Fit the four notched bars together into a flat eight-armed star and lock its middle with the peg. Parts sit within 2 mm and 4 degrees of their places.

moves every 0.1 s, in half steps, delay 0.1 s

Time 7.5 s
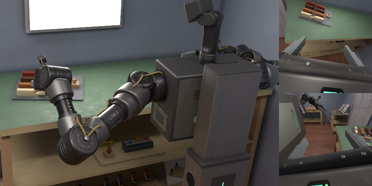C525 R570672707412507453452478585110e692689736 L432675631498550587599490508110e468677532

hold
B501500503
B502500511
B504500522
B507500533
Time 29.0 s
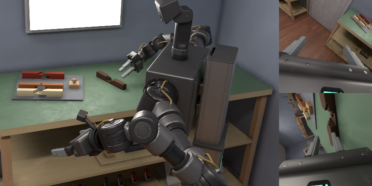C525 R493725789432549445535587534035e595668797 L461675531432550554557490581110e560677494

hold
hold
R500482500
R497462497502498500500
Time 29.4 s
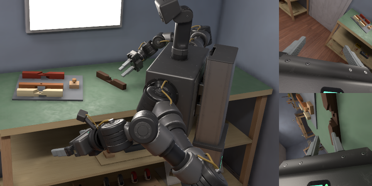C525 R493724789433549445535587534035e595668797 L461675531432550554557490581110e560677494

R479446485508494500500
R454446468516490500517
R429466456525486498500
R416488446532482497500
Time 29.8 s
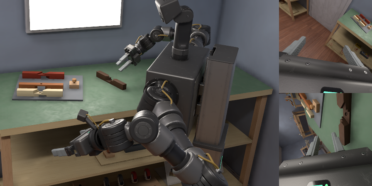C525 R483715783437556446533582547052e591666798 L461675531432550554557490581110e560677495

R411504443535480498500
R409504443535480498500
R411504443535480498500e390472512
R411502443535480498500e385466507
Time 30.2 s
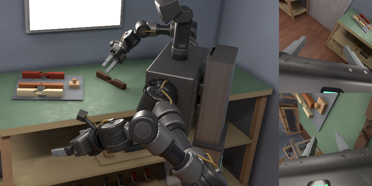C525 R468716773444567452526570567052e570662802 L461675531432550554557490581110e560677494

R412502445535482500500e384464496
R411504445535482500500
R411504445535482498500
R411504443535480498500
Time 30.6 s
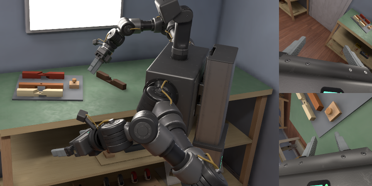C525 R450716761449578462516551584052e546655800 L461675531432550554557490581110e560677495

R411502445535480498500
R412502447535482498500
R410502447535482500500
R411502445535480500500e378462427
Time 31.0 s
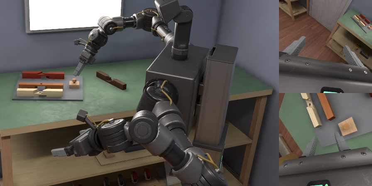C525 R433717750454585476504529596052e521648790 L461675531432550554557490581110e560677495

R409500445535480498500
R410502447535482498500
R421520454531484499500
R437538464525486500500
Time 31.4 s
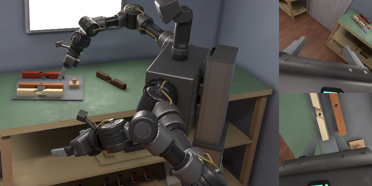C525 R414719738457590492490505599052e499643772 L461675530432550554557490581110e560677494

R464544479515492499500
R485538492
R498520501
hold
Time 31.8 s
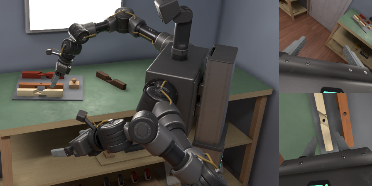C525 R410726737458590495487500599052e493646766 L461675531432550554557490581110e560677494

R500500500
hold
hold
R502512500
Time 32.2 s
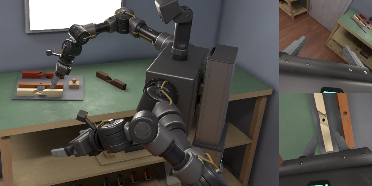C525 R410726737457590494487500599052e493646767 L461675531432550554557490581110e560677494

R501526502501500502500
R501544502
R502552500
R502546500
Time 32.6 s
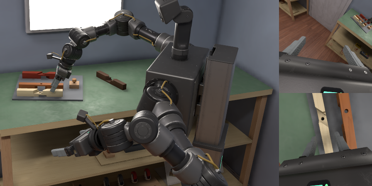C525 R411734737457590495487499599052e493651767 L461675531432550554557490581110e560677494

R502530500
R500512500
hold
hold
